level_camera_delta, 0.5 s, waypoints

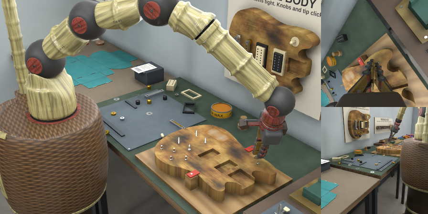R 309 764 1092, 0 90 43, 1 43 -90, 1. Base. Camera 1695, -1 47 88, 100 2 0

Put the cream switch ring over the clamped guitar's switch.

R498508490534515498499 B500500500
